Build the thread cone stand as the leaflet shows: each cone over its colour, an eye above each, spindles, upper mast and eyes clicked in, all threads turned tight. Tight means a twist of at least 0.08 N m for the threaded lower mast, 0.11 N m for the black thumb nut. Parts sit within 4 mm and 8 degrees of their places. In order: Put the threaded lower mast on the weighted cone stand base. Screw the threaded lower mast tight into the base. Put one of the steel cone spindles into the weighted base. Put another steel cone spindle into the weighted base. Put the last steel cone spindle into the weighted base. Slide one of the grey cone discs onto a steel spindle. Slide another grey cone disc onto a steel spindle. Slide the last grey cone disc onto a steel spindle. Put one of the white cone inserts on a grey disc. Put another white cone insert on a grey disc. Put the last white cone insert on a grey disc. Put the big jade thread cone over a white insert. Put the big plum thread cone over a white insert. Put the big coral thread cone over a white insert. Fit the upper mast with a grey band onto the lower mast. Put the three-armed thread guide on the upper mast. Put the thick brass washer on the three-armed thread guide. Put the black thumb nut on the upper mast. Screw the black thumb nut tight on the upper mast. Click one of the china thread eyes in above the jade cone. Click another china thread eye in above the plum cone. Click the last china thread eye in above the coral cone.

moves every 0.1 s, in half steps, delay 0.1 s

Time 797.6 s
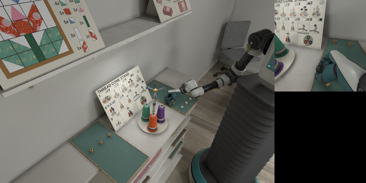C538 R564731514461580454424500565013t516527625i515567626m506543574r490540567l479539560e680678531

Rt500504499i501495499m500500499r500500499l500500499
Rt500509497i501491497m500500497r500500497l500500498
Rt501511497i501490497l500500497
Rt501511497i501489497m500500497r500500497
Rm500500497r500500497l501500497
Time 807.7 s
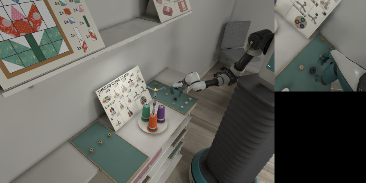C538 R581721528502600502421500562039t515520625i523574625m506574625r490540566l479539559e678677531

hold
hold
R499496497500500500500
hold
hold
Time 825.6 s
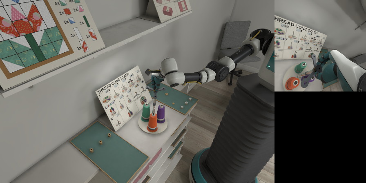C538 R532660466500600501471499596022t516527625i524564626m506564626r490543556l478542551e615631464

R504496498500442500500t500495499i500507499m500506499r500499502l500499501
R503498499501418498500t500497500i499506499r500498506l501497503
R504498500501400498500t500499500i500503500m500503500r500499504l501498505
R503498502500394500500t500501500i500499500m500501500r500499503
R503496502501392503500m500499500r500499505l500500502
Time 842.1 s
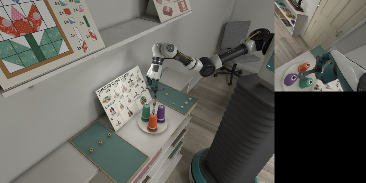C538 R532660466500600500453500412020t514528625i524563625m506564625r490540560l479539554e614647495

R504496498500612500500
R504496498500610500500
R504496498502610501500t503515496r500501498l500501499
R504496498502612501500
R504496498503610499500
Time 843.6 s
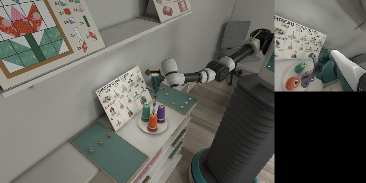C538 R532661466500600500474500597020t515529624i524564625m506564625r490543556l478542551e614629464

hold
R504494498501498498500t502510497i499494498m500495498
R504496498501492498500t500503500i500498500m500498500
R505496499500482500500t500499500i500501500m500501500
R505496499500468500500t500497500i500503500m500503500
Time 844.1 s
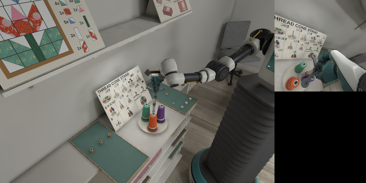C538 R532660466500600501471500596022t515528625i524565625m506565626r490543556l478542551e615631465

R504496498500442500500t500496500i500504500m500504500
R503496499500418500500m500503500
R504498500500402500500
R503498502502394501500r500499502l500499501
R503498502502392501500r500498504l500498504
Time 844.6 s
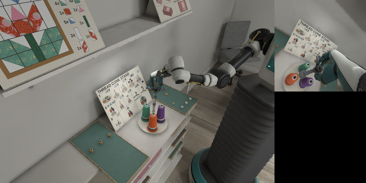C538 R532660466500600500421500562030t515524625i524569626m506569626r490543556l478542551e623647469

R502496501500390500500r500497505l501497504
R503496499500392500500i500501500m501501500r500499506l501499505
R502496497499392502500
R504498498500392500500r500500503l500500503
R503496499500390500500r500500502
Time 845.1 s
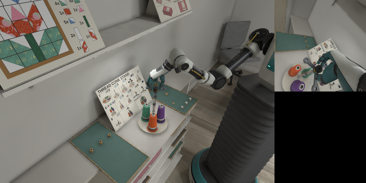C538 R532661466499600500404499474031t515524625i524570626m506570626r490541563l478540557e621653484

R503494499498390499500r500500502l500500502
R503496499498390499500
R503496499499392497500r500499501l501500501
R503496499499394497500t500504500i500497500m500497500
R503494499498412499500t500507500i500494500m500494500
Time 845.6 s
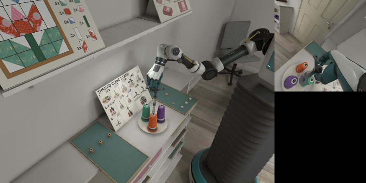C538 R532661466500600501463500407031t515524625i524570626m506570626r490540566l479539559e610640495

R504496500498438499500
R504496500500452500500t499501500i500494500m500494500
R504496498500458500500t499500499i500494500m500494500
R504496498500458500500t499507498i499498499m500498499
R503496499500474500500t500515497i499497499m500497498r500501498l500500498
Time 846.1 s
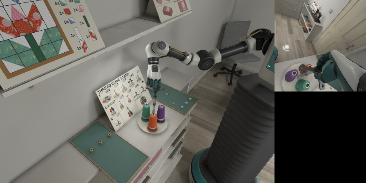C538 R532660466500600499513499401023t516525625i524562626m507563626r490540566l479539559e603623492

R504496500500500500500t501521495i499496498m499496497r500500497
R503496499500530500500t500519495i499493498m499494497l501500497
R505496499500550500500t500517495m499493497r500500497
R505496496500562500500r500500497l501500498
R505496496500572500500l500500498
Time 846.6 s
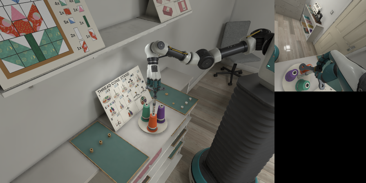C538 R532660466500600500499500400020t515529625i524564626m506564625r491540562l480539556e607634495

R504496498500586500500t502514496r500500497l500500498
R505496496500600500500t502516495l500500498
R505496496501608503500r499501497l500501498
R504496498501610503500l500501498
R502496497500612500500
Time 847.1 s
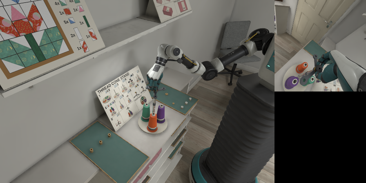C538 R532661466500600500428500430020t515529625i524563626m506564625r490540558l479540553e618652491

R502494497500612500500
R504494498503610499500t503516496r500501499l500501499
R504496498503610499500
R503496499503612499500
R503494499503610499500i498492497r500502499
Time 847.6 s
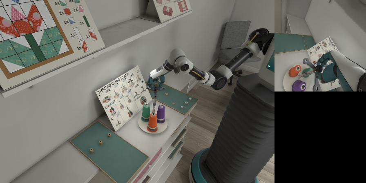C538 R532661466500600499401500517020t515529625i524563626m505564625r490541556l478541551e624652473

R504494498503612499500
R504496498503608499500
R504494498503598499500
R503494499503588499500
R504494498502568501500t502509498i499495499m500495499
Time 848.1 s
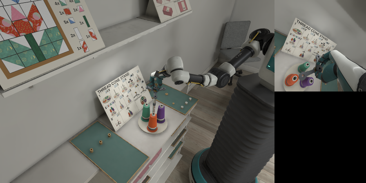C538 R532661466500600500451500587020t515529625i524564625m505565625r490543556l478541551e617635465

R505494499500536500500t500502500i500499500m500499500
R505496499500504500500t500498500i500502500m500502500
R504496500500482500500t500496500i500503500m500503500
R504496498500460500500t500494499i500505499m500505499r500499501l500499501
R504496498500434500500i500505499r500499502l500499504
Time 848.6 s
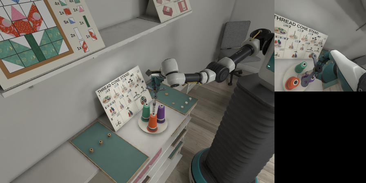C538 R532660466500600500465500594026t515526625i524567626m505568626r490543556l478541551e617634465

R503498499500410500500t500498500i500502500m501502500r500498506l500499503
R503498502500398500500m501500500r500499504l501499506
R503496502502394501500t500501500l501499504
R503496499502392501500r500498503l501499504
R503496499502392501500r500498503l500500502
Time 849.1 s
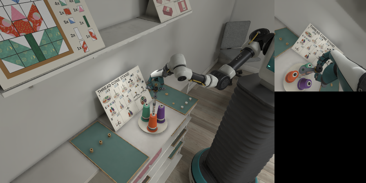C538 R532661466500600500409500541032t515523624i524570625m506570625r490541561l479539558e624651472

R503496499500390500500r500499503
R503496499500390500500l500500501
R503498499500390500500r500501501
R503496499498392499500r500501501
R503496499498390499500r500501501
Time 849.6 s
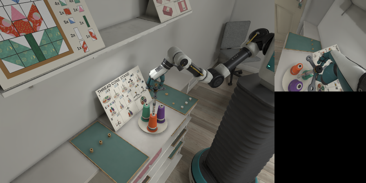C538 R532661466499600501413500452031t515524624i524570625m506570625r490540565l479539560e619652489

R503496499498390499500
R503496499498392499500
R503494499498398499500t500505500i500495500m500495500
R504494500498420499500
R504496500500442500500t500505500i500495500m500495500
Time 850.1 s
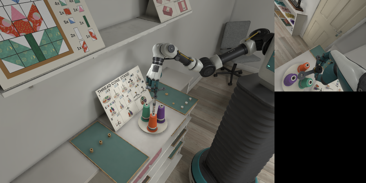C538 R532661466500600500484500401027t515525624i524567626m506568625r490540566l479539560e607635495

R503496499500456500500t500499500i500494500m500495500
R504496498500458500500m500495500
R504496498500460500500t500504499i499499499m500499499
R504496500500480500500t500512498i499498499m500500499r500500499l500500498
R504496500500510500500t501518495i499496498m500498498r500500497l501500497
